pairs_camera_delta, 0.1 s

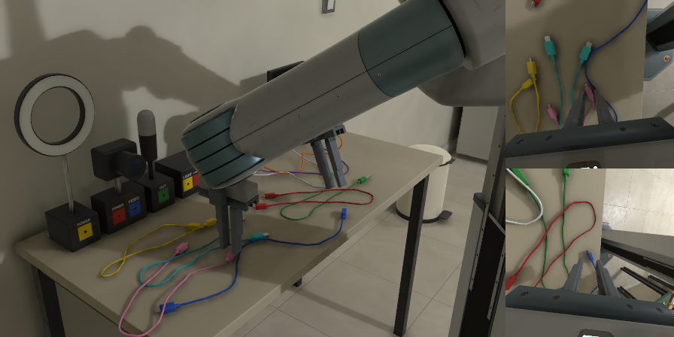R 214 37 1336, 29 95 6, 61 -14 -78, 30. L -49 171 1154, 3 90 44, 81 24 -53, 22. Base. Camera 1425, 0 -91 -41

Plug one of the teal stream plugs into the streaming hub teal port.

R: position x=+0 y=-22 z=-13 rotation rx=+11.7 ry=-4.7 rz=+10.5 | L: position x=+0 y=-30 z=-14 rotation rx=+0.3 ry=+0.0 rz=-0.1 grip=+3 | base forward=+0 left=+0 turn_left=+0.0
